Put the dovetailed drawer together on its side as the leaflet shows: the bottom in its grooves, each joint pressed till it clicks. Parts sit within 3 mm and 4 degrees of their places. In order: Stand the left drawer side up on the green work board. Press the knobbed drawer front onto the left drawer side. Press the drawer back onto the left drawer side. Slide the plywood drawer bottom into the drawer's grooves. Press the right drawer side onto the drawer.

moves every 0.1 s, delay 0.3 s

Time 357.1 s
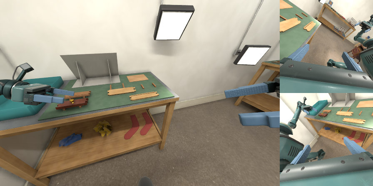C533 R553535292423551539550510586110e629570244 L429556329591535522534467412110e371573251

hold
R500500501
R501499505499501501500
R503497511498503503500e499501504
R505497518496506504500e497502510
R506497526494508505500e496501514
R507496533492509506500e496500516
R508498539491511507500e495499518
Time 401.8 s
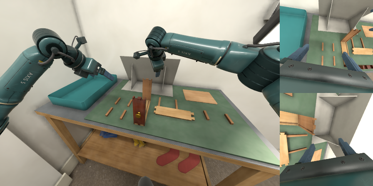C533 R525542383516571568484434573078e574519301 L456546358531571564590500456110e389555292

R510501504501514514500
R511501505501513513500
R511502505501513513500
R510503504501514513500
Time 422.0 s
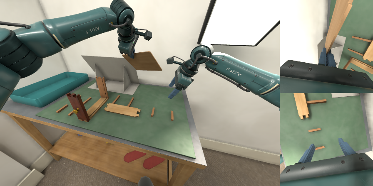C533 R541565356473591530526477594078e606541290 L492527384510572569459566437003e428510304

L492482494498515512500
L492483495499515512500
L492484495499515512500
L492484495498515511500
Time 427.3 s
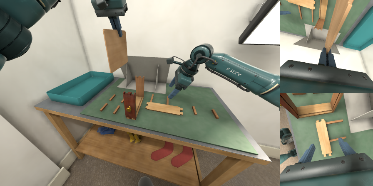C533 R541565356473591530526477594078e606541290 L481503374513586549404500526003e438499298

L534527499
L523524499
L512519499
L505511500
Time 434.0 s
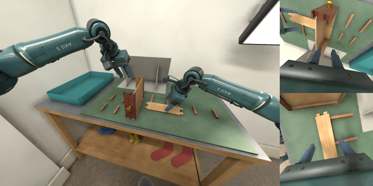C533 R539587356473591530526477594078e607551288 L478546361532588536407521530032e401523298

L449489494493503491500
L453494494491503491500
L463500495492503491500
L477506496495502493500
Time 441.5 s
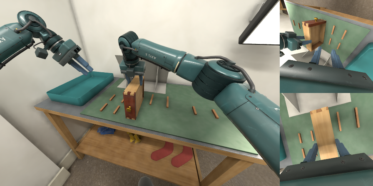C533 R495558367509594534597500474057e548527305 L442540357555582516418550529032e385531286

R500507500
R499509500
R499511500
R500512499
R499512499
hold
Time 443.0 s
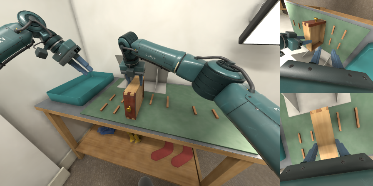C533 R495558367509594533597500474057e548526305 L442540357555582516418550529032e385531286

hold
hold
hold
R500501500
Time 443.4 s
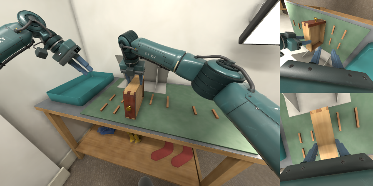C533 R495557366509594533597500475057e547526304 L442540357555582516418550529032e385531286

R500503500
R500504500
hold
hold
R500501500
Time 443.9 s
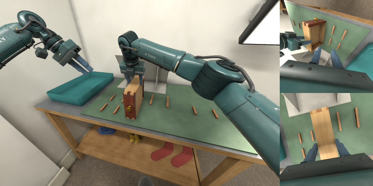C533 R495558367509594533597500474057e548526305 L442540357555582516418550529032e385531286

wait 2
R500501500500500500521
hold
R500501500
hold
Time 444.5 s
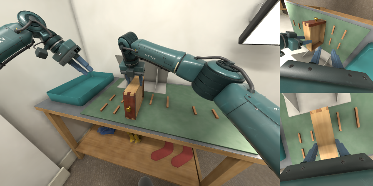C533 R495558367509594534597500474057e548527305 L442540357555582516418550529032e385531286

hold
hold
R500495498
R499486495
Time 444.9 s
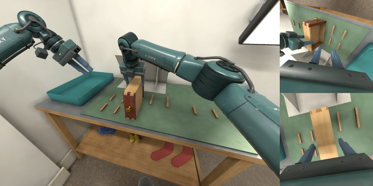C533 R495558367509594534597500474078e548527305 L442540357555582516418550529032e385531286

R498474491
R496463488
R496457487
R497456487
R497461490
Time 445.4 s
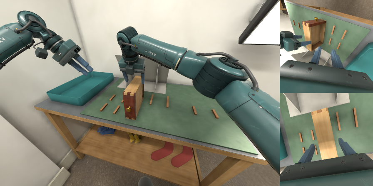C533 R494552364509594534597500474078e548524304 L442540357555582516418550529032e385531286

R498472492
R498484495
R499494498
R500499500
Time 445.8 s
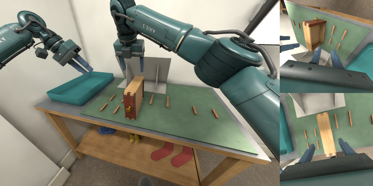C533 R493533358509594534597500474078e542512299 L442540357555582516418550529032e385531286

hold
hold
hold
hold
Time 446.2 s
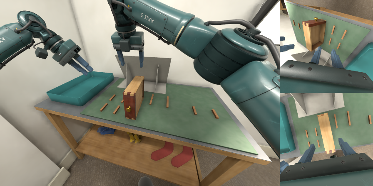C533 R492530357509594533597500475078e541511298 L442540357555582516418550529032e385531286

hold
hold
hold
hold
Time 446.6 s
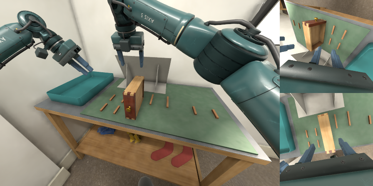C533 R492530357509594534597500474078e541511298 L442540357555582516418550529032e385531286

hold
hold
hold
hold
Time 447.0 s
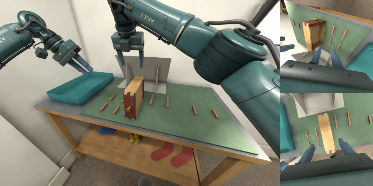C533 R492530357509594534597500474078e541511298 L442540357555582516418550529032e385531286

done
